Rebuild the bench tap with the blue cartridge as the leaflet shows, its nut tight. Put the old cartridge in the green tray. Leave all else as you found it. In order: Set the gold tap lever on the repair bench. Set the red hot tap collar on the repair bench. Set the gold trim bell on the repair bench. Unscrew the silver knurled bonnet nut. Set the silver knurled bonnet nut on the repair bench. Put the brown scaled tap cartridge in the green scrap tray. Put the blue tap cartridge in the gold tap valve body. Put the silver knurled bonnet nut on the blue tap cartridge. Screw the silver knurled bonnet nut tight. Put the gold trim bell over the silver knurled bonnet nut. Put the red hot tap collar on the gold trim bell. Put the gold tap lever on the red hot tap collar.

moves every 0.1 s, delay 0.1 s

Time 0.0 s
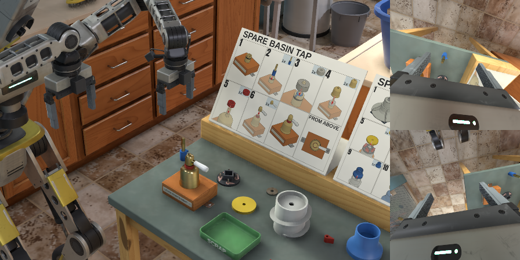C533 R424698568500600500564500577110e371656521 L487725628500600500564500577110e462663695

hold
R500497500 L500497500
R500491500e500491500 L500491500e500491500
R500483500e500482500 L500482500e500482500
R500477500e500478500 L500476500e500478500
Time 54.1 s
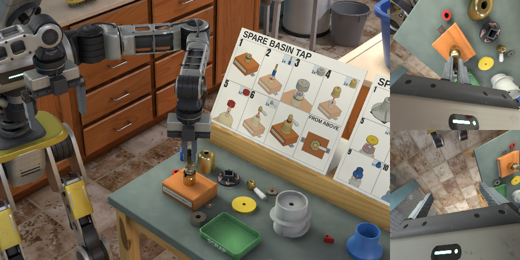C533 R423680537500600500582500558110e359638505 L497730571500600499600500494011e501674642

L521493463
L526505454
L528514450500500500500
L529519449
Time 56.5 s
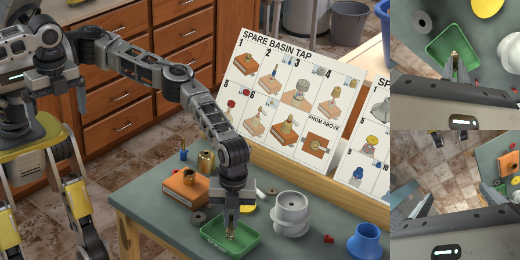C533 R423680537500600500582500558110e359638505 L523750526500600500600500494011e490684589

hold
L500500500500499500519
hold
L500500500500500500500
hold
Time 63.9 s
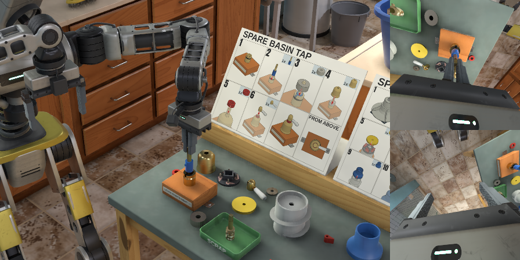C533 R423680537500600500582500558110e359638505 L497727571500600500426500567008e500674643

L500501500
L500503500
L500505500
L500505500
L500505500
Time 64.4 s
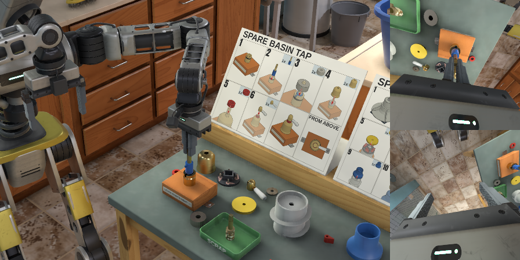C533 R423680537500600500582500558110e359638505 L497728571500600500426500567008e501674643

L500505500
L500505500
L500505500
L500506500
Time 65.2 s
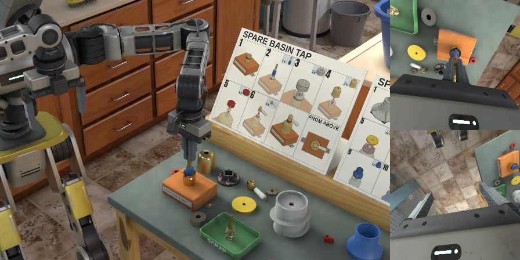C533 R423680537500600500582500558110e359638505 L497733571500600500426500567008e501676643

L500505500
L500505500
L500505500
L500504500
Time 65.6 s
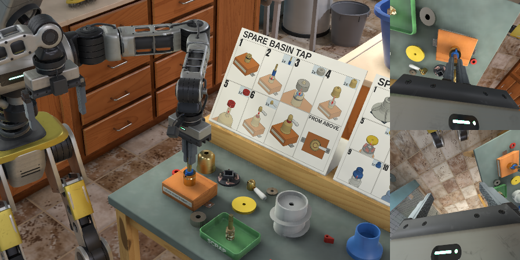C533 R423680537500600500582500558110e359638505 L497735571500600500426500567008e501676643

hold
hold
L500501500500500500540
L500501500500500500540
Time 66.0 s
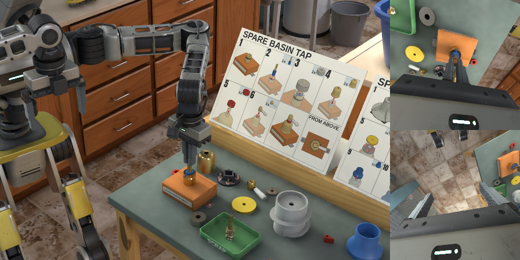C533 R423680537500600500582500558110e359638505 L497736571500600500426500567013e501676643

L500500500500500500528
hold
hold
hold
L500496500
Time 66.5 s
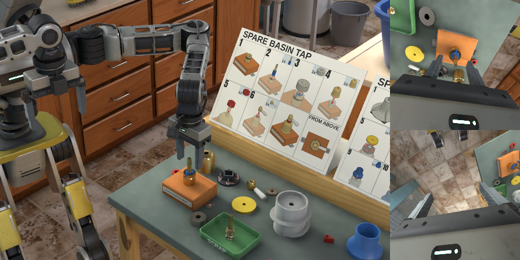C533 R423680537500600500582500558110e359638505 L497736571500600500426500567057e501676643

L500489500
L501485495500506500500
L503485485500517500500
L505492472500529500500e503493472
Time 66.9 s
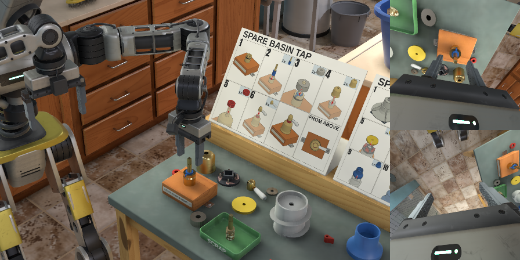C533 R423680537500600500582500558110e359638505 L498731570500600500431500572057e501675641

L508503459500537500500
L509516453500542500500
L508529456500546500500
L506536465500546500500
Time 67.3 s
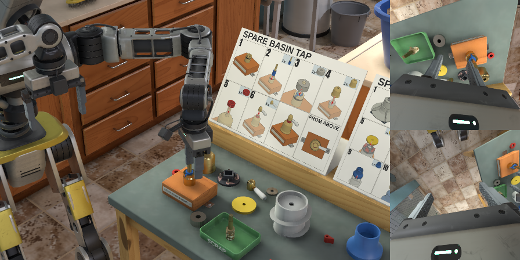C533 R423680537500600500582500558110e359638505 L501733554499600500473499596057e502675626

L504537477499543500500
L503532487499538499500
L502526493499531499500e497509492
L500519497499521500500e498505495
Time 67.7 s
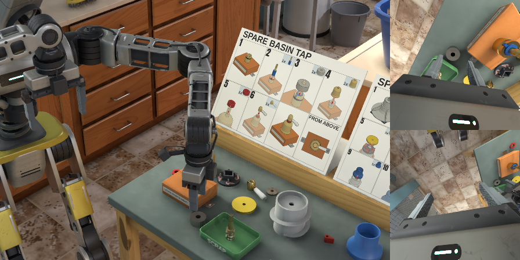C533 R423680537500600500582500558110e359638505 L503749543500600501542499591057e500682613

Re500502500 L500514499500510500500e499503498
L500510500
L500504499
L500501500
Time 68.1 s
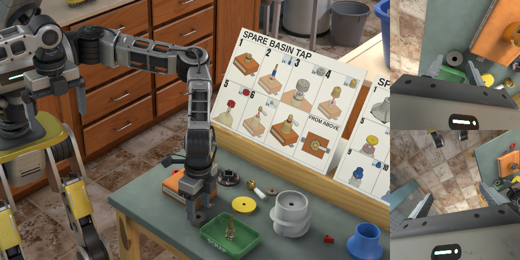C533 R423681537500600500582500558110e359638505 L503755542500600501555500584057e500683612

hold
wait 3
L500500501
hold
hold
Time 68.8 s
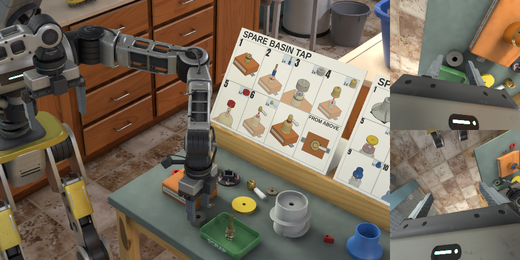C533 R423680537500600500582500558110e359638505 L503755543500600501554500584057e500683613

hold
L500507500
L500514500
L500516500
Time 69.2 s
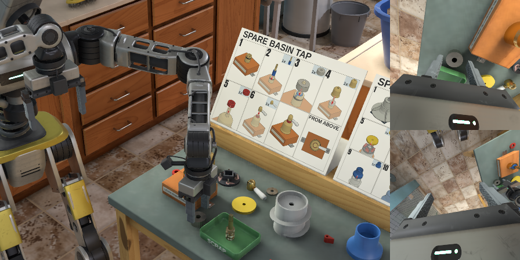C533 R423680537500600500582500558110e359638505 L503758543500600501554500584057e499685612

L500513500
L500508500
L500504500
hold
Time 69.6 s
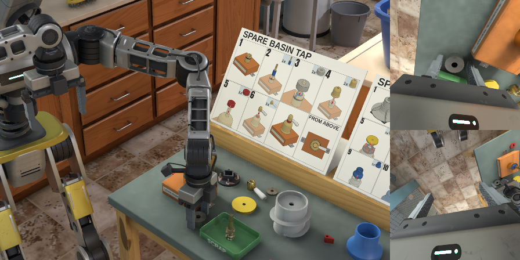C533 R423680537500600500582500558110e359638505 L503762543500600501554500584057e499687611

hold
hold
L500500500499500500460
L500500500499500500460
L500500501500500500460
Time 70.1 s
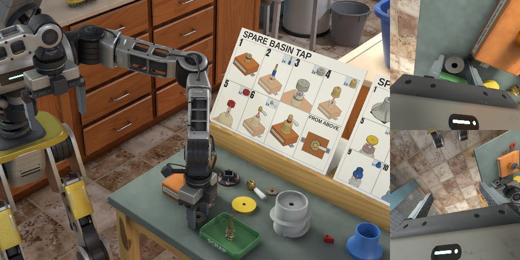C533 R423680537500600500582500558110e359638505 L503762542500600500554500584042e499687612

hold
L500495500500499500500
L500487500500496500500
L500473503500488500500
L499458509500477500500
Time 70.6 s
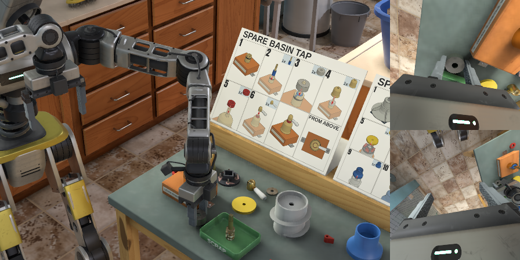C533 R423680537500600500582500558110e359638505 L503758543500600500550500587042e500684614

L496450519500468500500e506478522
L494450528500461500500e506477532
L493457534500456501500e503481535
L493467535501454501500
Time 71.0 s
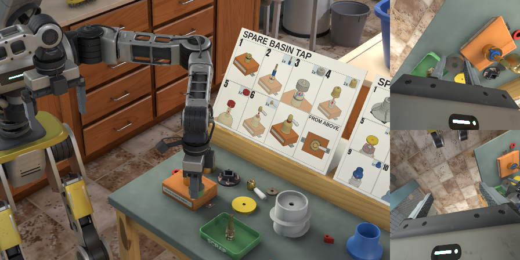C533 R423680537500600500582500558110e359638505 L501737552501600499500501600042e502675627

L494477532501453501500
L494485528500455501500
L495491523500459500500
L497496518501464500500
